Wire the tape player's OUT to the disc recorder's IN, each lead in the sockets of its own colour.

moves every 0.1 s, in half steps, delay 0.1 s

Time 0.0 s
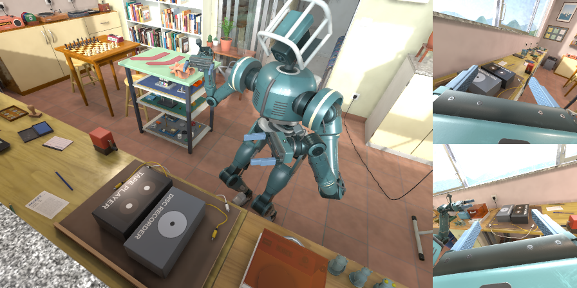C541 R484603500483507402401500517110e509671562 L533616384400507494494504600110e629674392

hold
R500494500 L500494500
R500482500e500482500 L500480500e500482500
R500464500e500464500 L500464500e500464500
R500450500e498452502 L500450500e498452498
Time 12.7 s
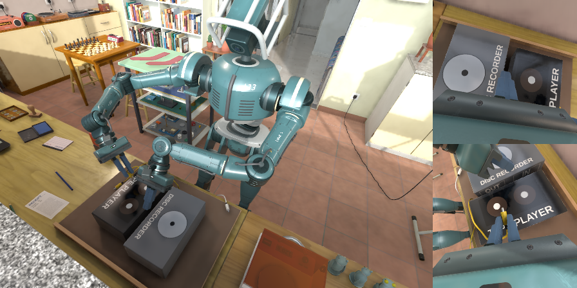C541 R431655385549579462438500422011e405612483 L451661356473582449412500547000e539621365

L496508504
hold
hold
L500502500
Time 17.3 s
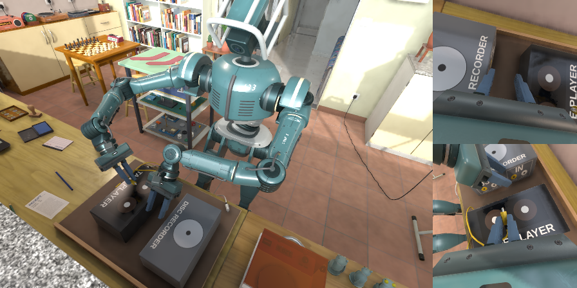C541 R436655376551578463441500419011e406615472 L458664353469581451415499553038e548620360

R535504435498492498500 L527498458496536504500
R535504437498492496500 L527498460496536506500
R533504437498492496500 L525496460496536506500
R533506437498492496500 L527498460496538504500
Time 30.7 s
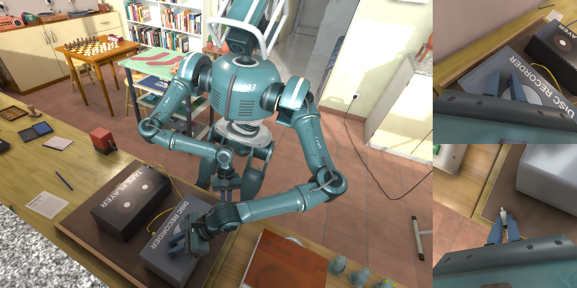C541 R522685375507591459401500483011e446629421 L474666326426566491489501599022e587619352

R478404498498490498500
R456404501496482498500
R432422507496474498500
R413444515494470498500e407452563
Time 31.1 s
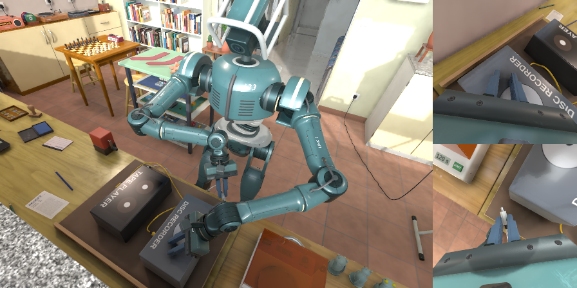C541 R515666375512590458404500473011e438620422 L475666326426566491489501599022e587619352

R401462518492466497500e400460588
R396476510492464495500
R397482496490462495500
R402486477490462495500
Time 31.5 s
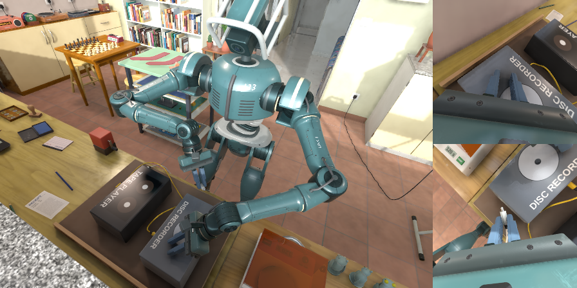C541 R494659378525587458413501450011e419612439 L474666326426566491489501599022e587619352

R409490459489462493500
R411494443489462493500
R415500432489462493500
R420500428489466493500
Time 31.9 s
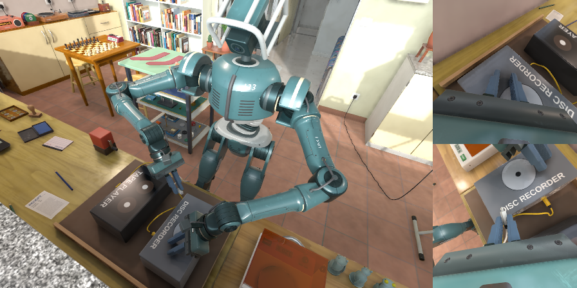C541 R475657369540583461430501429011e411610453 L474666326426566491489501599022e587619352

R422502424491468493500
R424504420491474493500 L500512500502500498500
R427506415491480493500 L500518500502500496500
R434508417494488494500 L502524502502500494500
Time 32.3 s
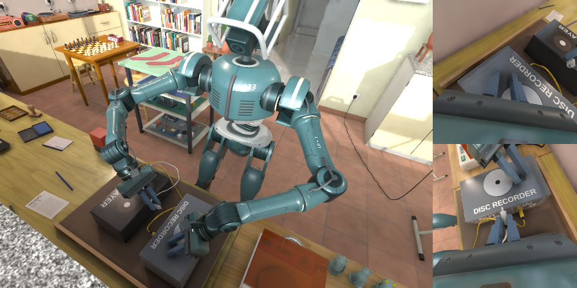C541 R459657353553578467446501416011e414613447 L474666326426566491489500599022e586619352

R440512418496492494500 L504530502501500492500
R457528435496494496500 L504536500
R473546456 L504542502503500490500
R486556475498498502500 L506548502
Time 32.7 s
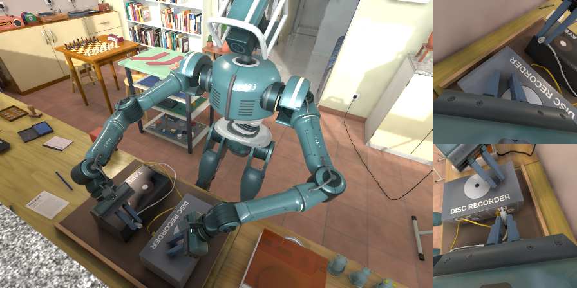C541 R449661339559574468452500412011e425615432 L474666326426566491488500599022e585619352

R493554486500498500500 L506554504503498488500
R497538492 L508556503
R500518494
hold
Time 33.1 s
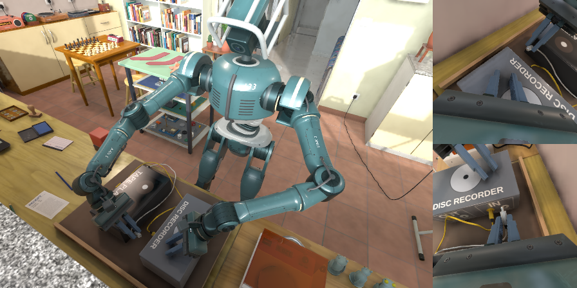C541 R448669337559574468453500412011e431618427 L473666326426567490488501599022e585619352

hold
hold
hold
R496504496
R496506494
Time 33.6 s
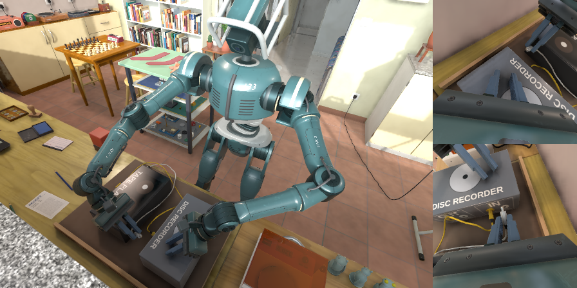C541 R448669337559574468453500412011e431619427 L473666326426567490488501599022e585619352

R495506492
hold
hold
hold
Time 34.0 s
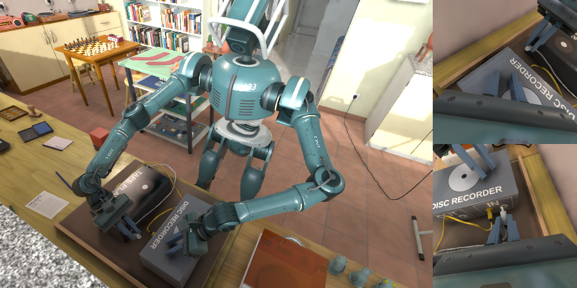C541 R448670336559574468453500412011e432618426 L473666326426567490488501599022e585619352

R502510496503500514500
R504518494504500530500
R506522494505502538500
R504522494507504538500
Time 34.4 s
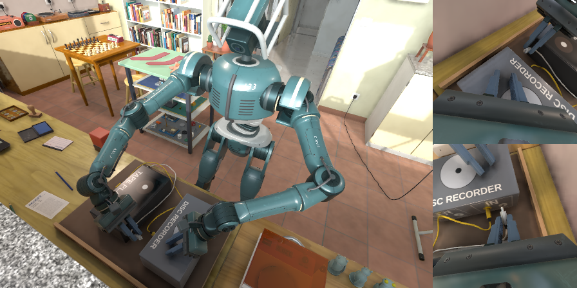C541 R448671336548582469453495412011e431617426 L473666326426567490488501599022e585619352

R504528494507504538500
R505532492505502536500
R507540491504502532500
R505540492504502526500
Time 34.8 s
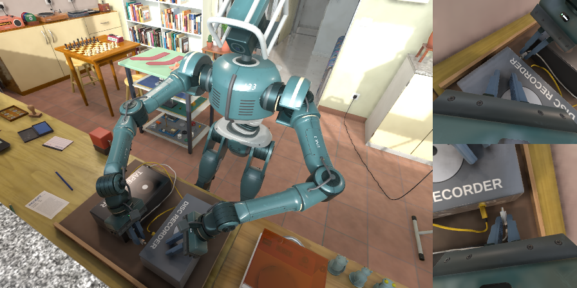C541 R450677335524593471454485413011e431614425 L473666326426567490488501599022e585619352

R504530496503502516500
hold
hold
hold
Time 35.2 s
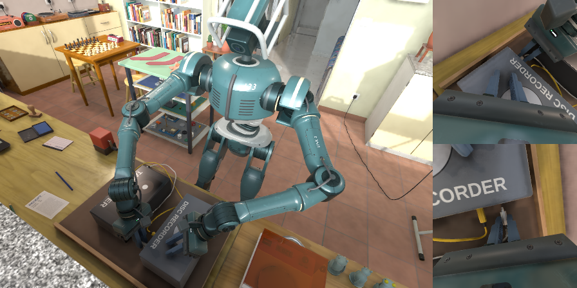C541 R450681335514595472454482413011e434614423 L473666326426567490488501599022e585619352

R498504496
hold
R502506494
R507506491
R509504491502500500500
R509504491
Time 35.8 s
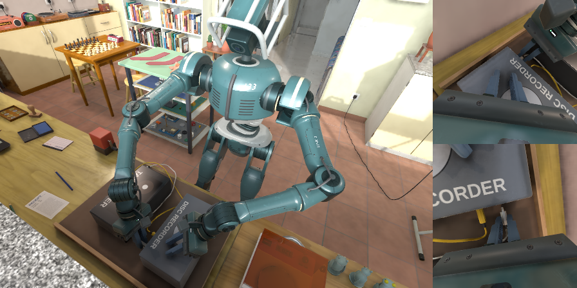C541 R451681334515595472454482413011e434614423 L473666326426567490488501599022e585619352

R509504491
R509504491
R513504489500498498500
R517504489
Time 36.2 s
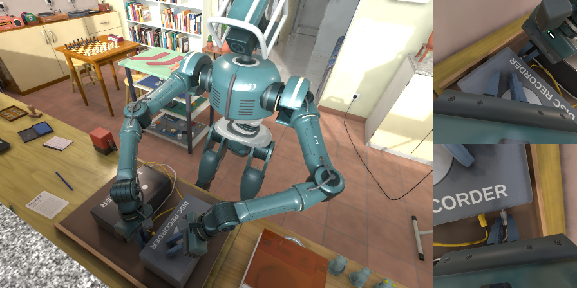C541 R452681334514595473454482413011e436614422 L473666326426567490488501599022e585619352

R521504488498498496500
R525504486
R529504486498496494500
R529504488
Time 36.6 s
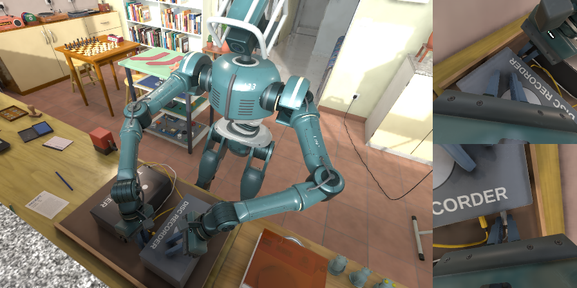C541 R453680333514595473454482413011e436614421 L473666326426567490488501599022e585619352

R531502488
R531502488500496494500
R535502487
R539500485497496492500
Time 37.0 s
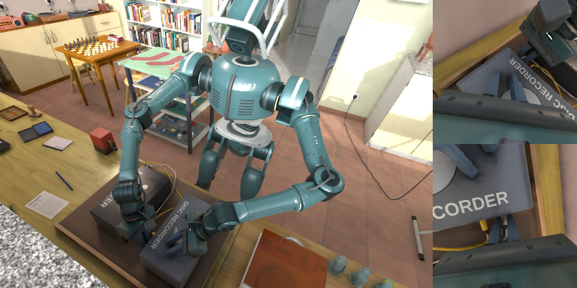C541 R454680333514595473455482413011e437614421 L473666326426567490488501599022e585619352

R545500485
R549500482495494490500
R553498480
R502504496502500500500 L502504494502500500500
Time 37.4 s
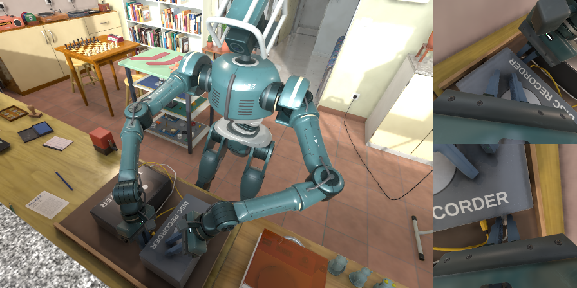C541 R454680333514595473455482413011e437614420 L473666326426567490488501599022e585619352

hold
L500504494500500500500
hold
hold
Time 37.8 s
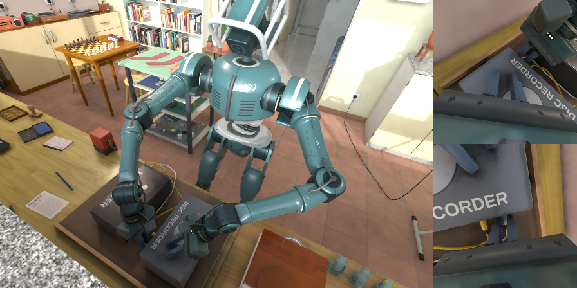C541 R454680332513596474455483412011e437613420 L474666325426566491487500599022e585620352

L500504500
R502504496
R498504498
R496504498
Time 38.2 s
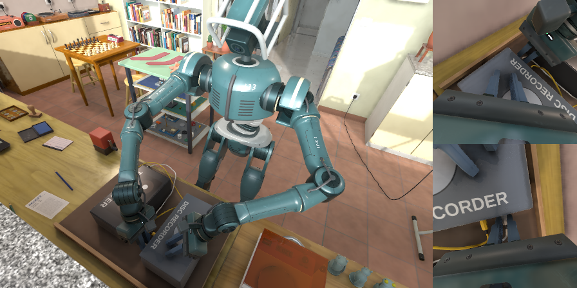C541 R454680332514596474455483412011e437613420 L473666325426566491488500599022e585619352

hold
hold
R496504498498502500513
hold
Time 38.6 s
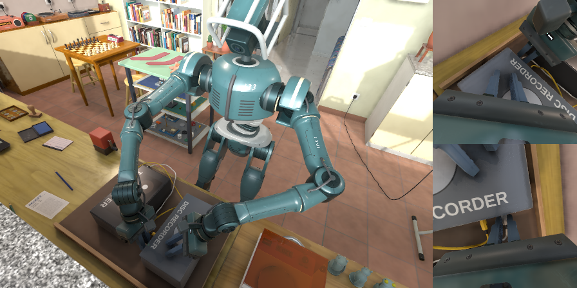C541 R454680332514596474455483412011e437613420 L473666325426566491488500599022e585619352

hold
hold
R498492502
R490474505
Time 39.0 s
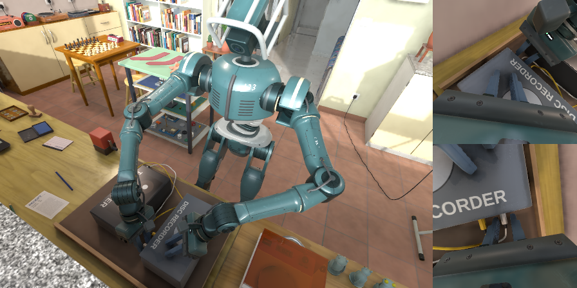C541 R453680332514595473455482413024e437614421 L473666325426566491488500599022e585619352

R486450507
R488426505
R489418513500504498500
R482426529498516496500
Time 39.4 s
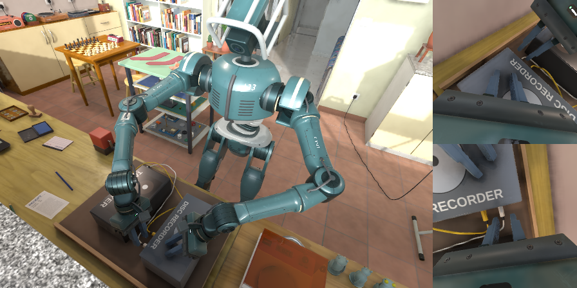C541 R451668334514595473454482413024e433609423 L473666325426566491488500599022e585619352

R472448548494526494503
R465476561491532491500
R465496565491534489500
R465502567491536489500
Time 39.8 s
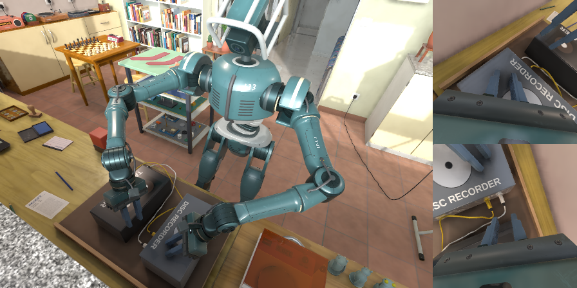C541 R445659344512593465438480424027e421603434 L473666325426566491488500599022e585619352

R465502567491536489500
R463502567491536489500
R463502565491536491503 L500496500
R463500565491536491500 L500478502
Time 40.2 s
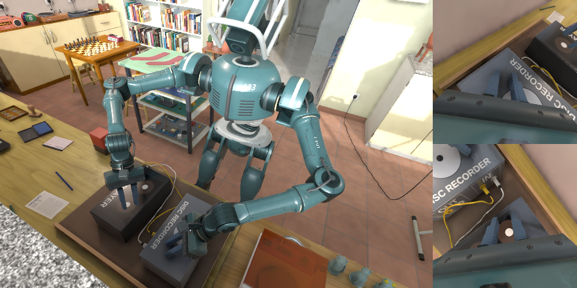C541 R438660358509589456419481445027e410604452 L473666325426566491488500599022e585619352

R463500567491536489500 L487466509
R461500567491536489500 L460468523500502498500
R461500567491536491500 L435482541500506498500
R461502567491534491500 L419492548500506498500
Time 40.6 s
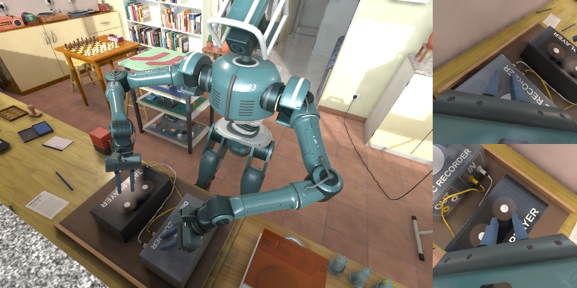C541 R430660372503585448406484469030e405604470 L468660329426567492489500599022e582617351

R463500567491534491503 L414498553500506496500
R461500567491536491500 L410498553500506496500
R461500567489536491500 L410498555500506498500
R461502567489536489500 L412500555500506498500
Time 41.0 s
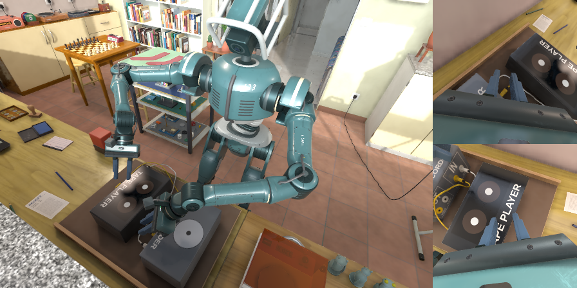C541 R422659386494581442401489495033e404604488 L450660340428569495494500600022e566617353

R461506565491536489503 L412498553500506498500
R459516563491536491500 L410498553500508496500
R462534549491530493500 L419502548
R468554527494520494500 L439514537500504498500
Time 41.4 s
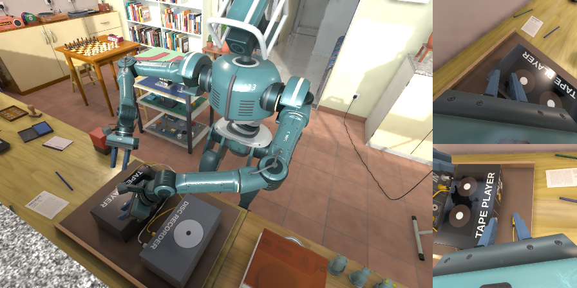C541 R414662400484578439402497521036e407602504 L431660351429571500499500600022e547616359

R474568504498512496500 L462524523
R483574487500506498500 L483528509500502500500
R489570481e491520463 L496526502
R491560483 L502526500
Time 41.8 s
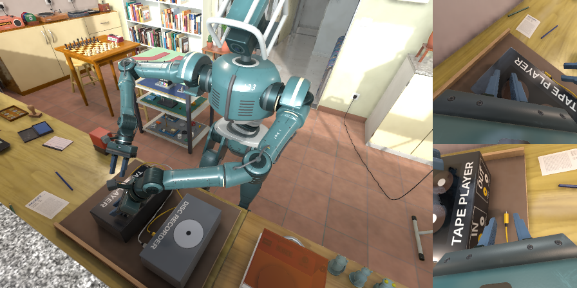C541 R409676400482577439404500529036e407605504 L424664356430571501501500600022e537617366

R491538487 L500520500
R498520496 L500512500
hold
hold
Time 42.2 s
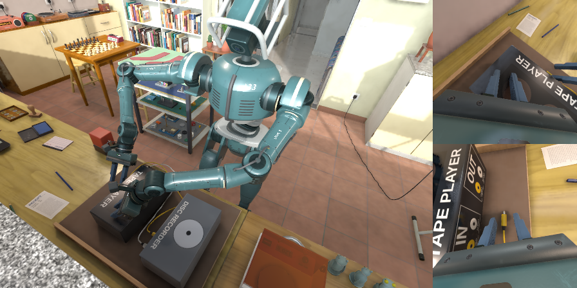C541 R408683398481577439404500529036e406608499 L424666356429570501501500600022e537619366

hold
R498500498
R498502498500500500491
R500510496500498500500
R504518496500498500493
R502522496500498500500
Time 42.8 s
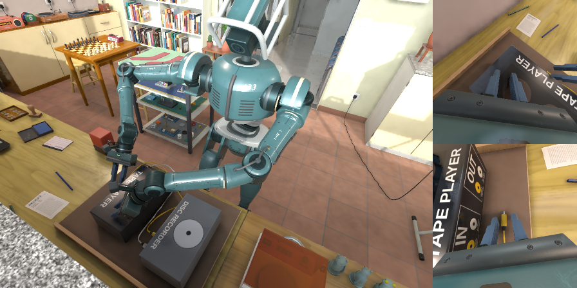C541 R408683398482577438404500528027e406608499 L424666356429570501501500600022e537619366

R500520498
R498518500
R500512498
R500508498
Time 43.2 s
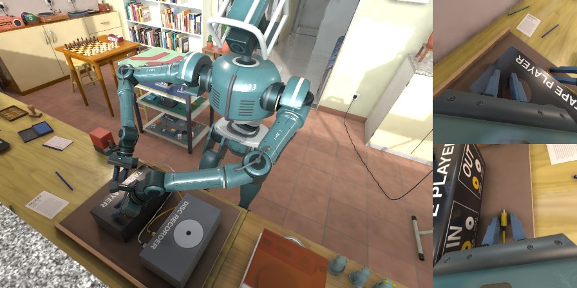C541 R409687397482576438404500527024e406610498 L424666356429570501501500600022e537619366

hold
hold
R498508498502500498475
hold
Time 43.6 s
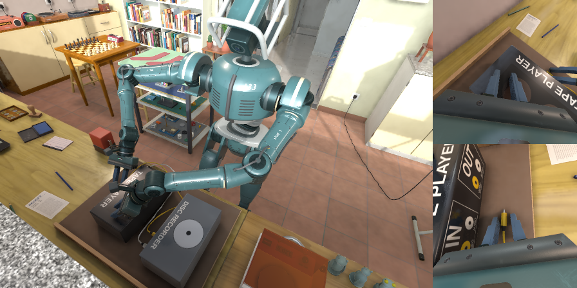C541 R409687397482576438404499528024e406610497 L424666356429570501501500600022e537619366

R502508498
hold
hold
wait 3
R506488500500496498500
